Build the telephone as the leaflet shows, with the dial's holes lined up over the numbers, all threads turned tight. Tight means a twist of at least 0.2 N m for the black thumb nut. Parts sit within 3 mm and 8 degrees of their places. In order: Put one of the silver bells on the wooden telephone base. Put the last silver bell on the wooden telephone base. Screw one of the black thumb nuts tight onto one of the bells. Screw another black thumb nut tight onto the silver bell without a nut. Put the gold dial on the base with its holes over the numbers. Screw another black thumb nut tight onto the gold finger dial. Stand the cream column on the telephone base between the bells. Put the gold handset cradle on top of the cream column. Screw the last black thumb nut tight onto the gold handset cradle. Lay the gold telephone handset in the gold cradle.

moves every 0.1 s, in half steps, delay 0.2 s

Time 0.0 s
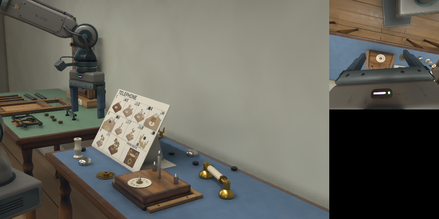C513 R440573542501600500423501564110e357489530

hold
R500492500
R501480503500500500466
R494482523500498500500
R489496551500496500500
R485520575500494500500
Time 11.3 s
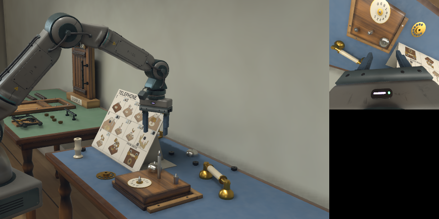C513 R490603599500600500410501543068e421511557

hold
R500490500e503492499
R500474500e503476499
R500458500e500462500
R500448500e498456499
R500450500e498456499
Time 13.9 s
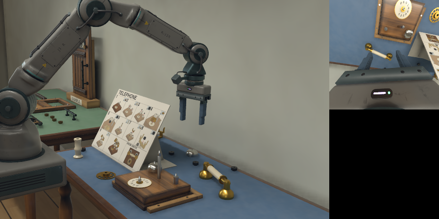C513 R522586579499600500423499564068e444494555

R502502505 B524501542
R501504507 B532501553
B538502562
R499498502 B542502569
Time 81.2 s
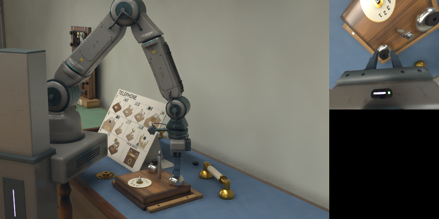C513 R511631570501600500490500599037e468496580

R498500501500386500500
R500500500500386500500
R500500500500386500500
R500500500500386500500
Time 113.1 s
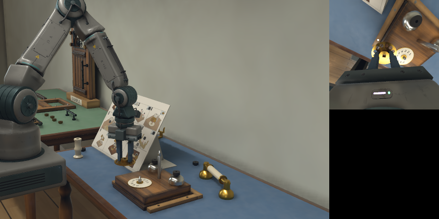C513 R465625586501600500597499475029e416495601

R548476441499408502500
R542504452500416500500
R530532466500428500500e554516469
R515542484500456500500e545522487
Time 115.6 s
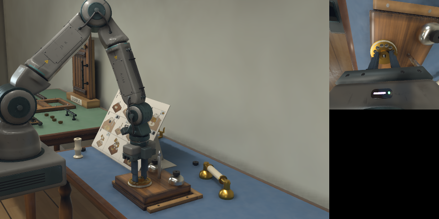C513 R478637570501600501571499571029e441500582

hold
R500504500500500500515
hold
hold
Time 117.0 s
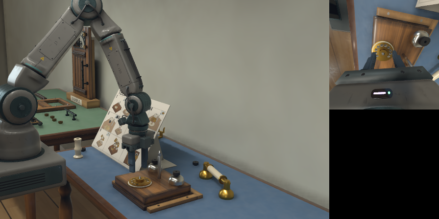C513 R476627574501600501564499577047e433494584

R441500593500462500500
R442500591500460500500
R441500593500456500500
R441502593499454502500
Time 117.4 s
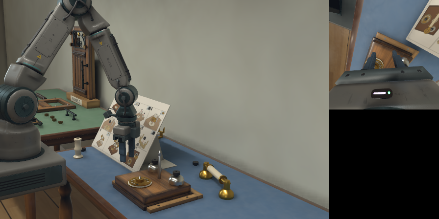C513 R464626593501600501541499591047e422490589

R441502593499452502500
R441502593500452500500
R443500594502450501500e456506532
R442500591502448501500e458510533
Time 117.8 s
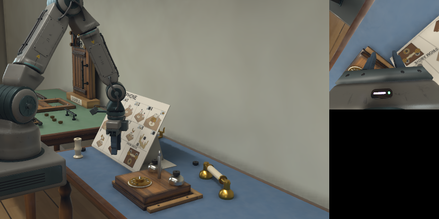C513 R451626613500600501508499600047e413490596

R444500592500448500500e463510531
R441500593500450500500e467512530
R443500594500450500500e467516530
R444502592500450500500
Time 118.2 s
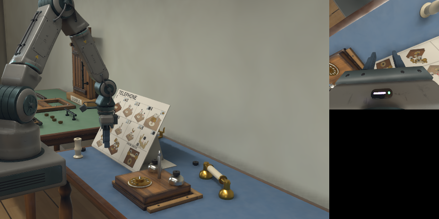C513 R439626632500600501471499596047e404492603

R442502591500450500500
R441500593500452500500
R441500593501454503500
R442502591499456502500
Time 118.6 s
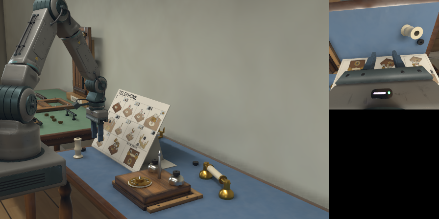C513 R426626652500600500438500579047e397496610

R444504592500460500500
R445516590502460501500
R451534580502460501500
R468558552500466500500
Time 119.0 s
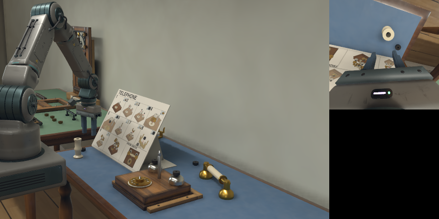C513 R414627672500600500417500556047e392502617

R484572526500474500500
R495562507502486501500
R502540501502494501500
R501518498
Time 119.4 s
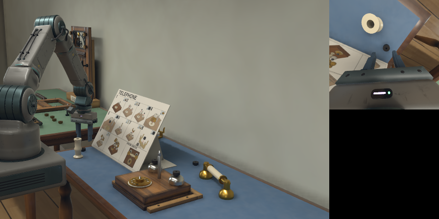C513 R408639681500600500406500535047e391513626

hold
hold
hold
hold
hold
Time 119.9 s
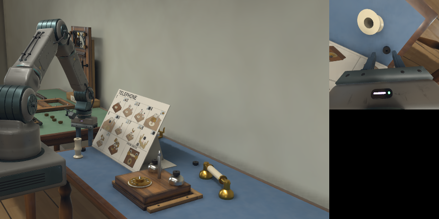C513 R408643681499600500406499534047e393516628

hold
R497504501
R493512502
R489524500
R489532500
R493530502
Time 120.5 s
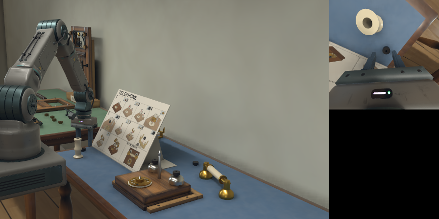C513 R407644681499600500406499534047e392517628

R496520500
hold
hold
hold
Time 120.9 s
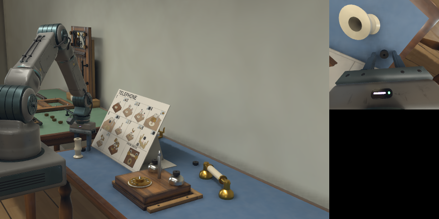C513 R406649682499600500406499534047e392521631

R500500500500500500460
R500500500500500500460
R500500500500500500470
hold
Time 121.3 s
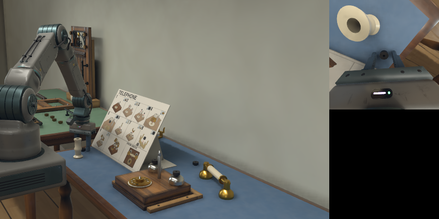C513 R405650682499600500406499534029e392521631

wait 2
R502486501
R502468501500498500500
R501440498500490500500e490460477
R503420493500478500500
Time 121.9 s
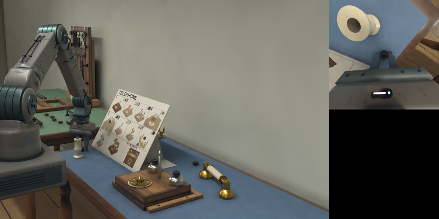C513 R405649682499600500406499534023e392520630

R516410474500464500500
R531414452500454500500
R546438430499450502500
R554466413497448501500
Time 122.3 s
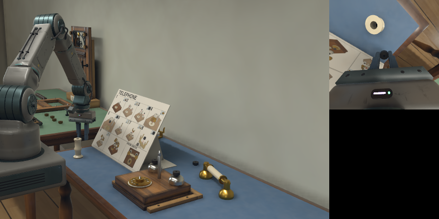C513 R407634680500600501402500520023e392509623

R559484405497446501500
R562488404500444500500
R562490404500444500500
R562490404500442500500
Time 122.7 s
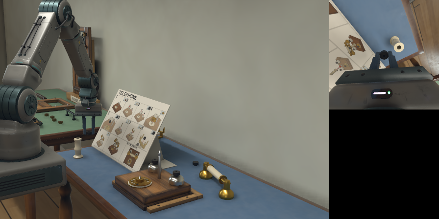C513 R418625663499600500402499482023e402497610

R560490403499440502500
R560488403499438502500
R562488404500438500500
R561490406500438500500
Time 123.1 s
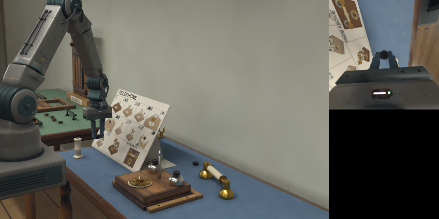C513 R431622642499600500418500442023e413491597

R559490405500438500500
R560488403500438500500
R560488403500440500500e526488431
R561490406499440502500e524492432
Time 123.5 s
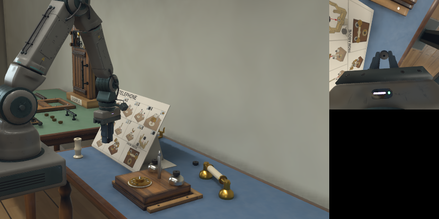C513 R444620622500600500452500412023e422487581

R561490406499442502500e524494430
R562490404500444500500
R562488404500448500500
R561490406500450500500
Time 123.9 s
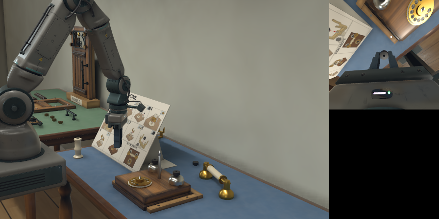C513 R457618602499600499494499400023e428485566

R561490406500454500500
R558496409500458500500e520510420
R547522426500462500500e538526422
R533548446500468500500e554540435
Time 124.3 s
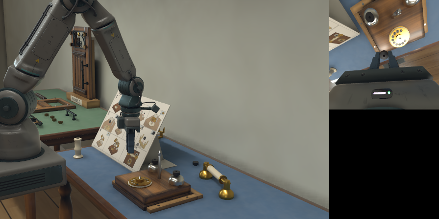C513 R471616582500600499530499404023e432485551

R517552472500480500500e548538458
R505538491e531528480
R500518500e515514493
hold
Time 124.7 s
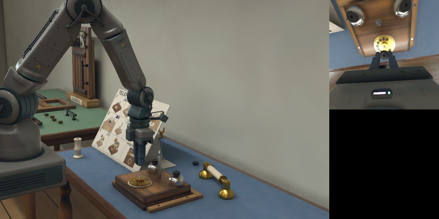C513 R478623570500600499550500414023e441492537

hold
hold
hold
hold
hold
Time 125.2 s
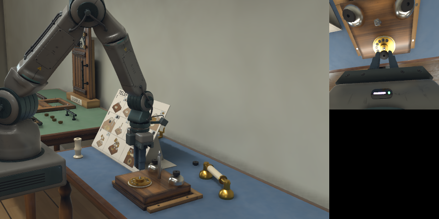C513 R478625570500600499551499414023e443494536

R502512501503500499500
R502524501503500497500
R502532501
R502532501501500498500
R500526500
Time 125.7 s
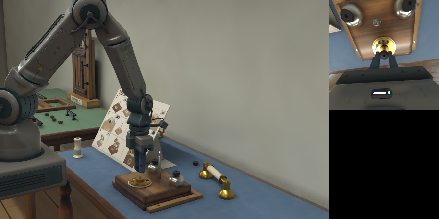C513 R479629570501600501551500414023e444495536

R500518500
R500508500
hold
hold
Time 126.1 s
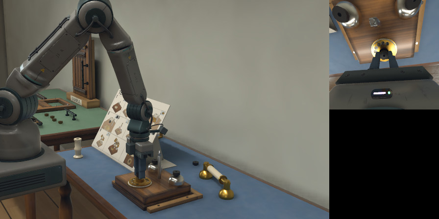C513 R479633570502600501551500414023e448498538

R500504500500528500500
R500504500500560500500
R500504500500590500500
R500504500500610500500
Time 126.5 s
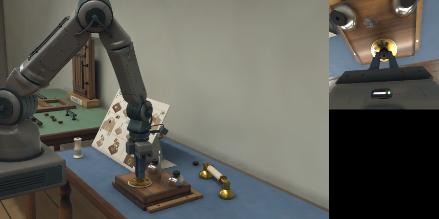C513 R479633570502600501539500408023e448498539

R499504502500620500500
R499504502500622500500
R499504502500622500500
R499504502500622500500
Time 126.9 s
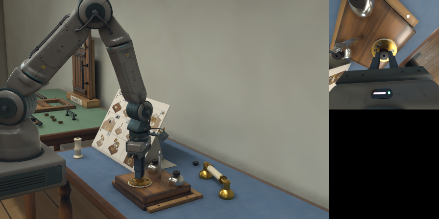C513 R479633570502600500462501407023e446496547

R499504502500622500500
R499504502500622500500e493500547
R499504502500622500500
R499504502500622500500
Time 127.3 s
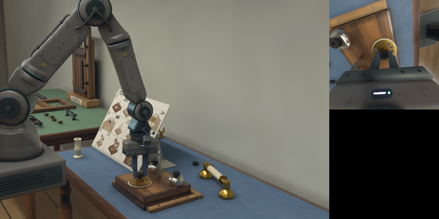C513 R479633570501600500405501470023e445495556

R501504503500622500500
R501502503500622500500
R501502503500622500500
R501502503500622500500
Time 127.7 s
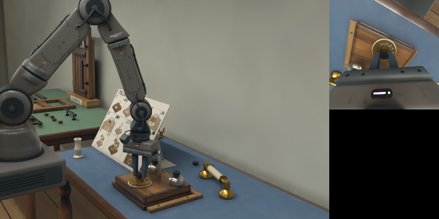C513 R479633570500600500416500554023e443495564

R501502503500620500500
R502502501500620500500e491510548
R502502501500622500500
R502502501500622500500
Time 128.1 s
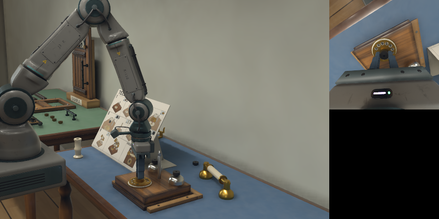C513 R479633570500600500487500599023e441496572

R502502501500622500500
R502502501500622500500
R502502501500622500500
R502502501500620500500
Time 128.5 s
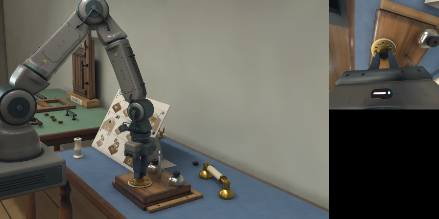C513 R479633570500600501569499573023e439498581

R500502500500620500500
R500502500500622500500
R500502500500622500500
R500500500500622500500e487528553
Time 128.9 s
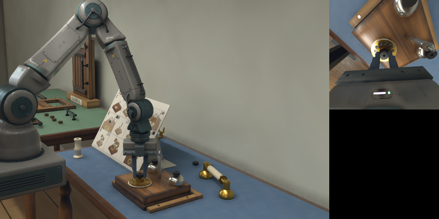C513 R478634570501600501600499494023e437501590

R500500500500622500500
R500500500500620500500
R500500500500620500500
R500500500500616500500
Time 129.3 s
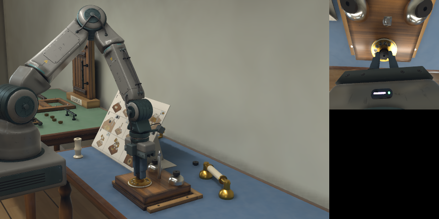C513 R478634570501600500559500419023e434506601

R500500500500592500500
R500500500500562500500
R500500500501532498500
Re497506507
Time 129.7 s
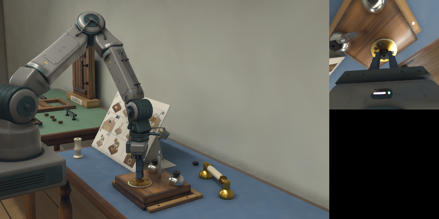C513 R478634570501600500489500401023e432511608

hold
hold
R500500500500500500514
hold
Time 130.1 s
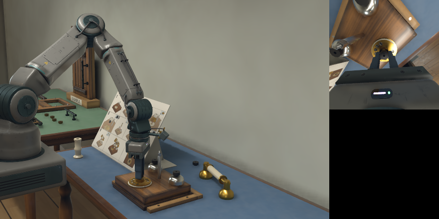C513 R478634570501600500480500402023e431513610

hold
hold
R500500500502496501500
R500500500500472500500
R502500501499442502500
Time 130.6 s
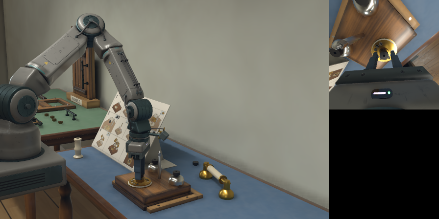C513 R478634570501600500480500402037e431513610

R502500501499412502500
R502500501499392502500
R501498498500382500500
R501498498500380500500
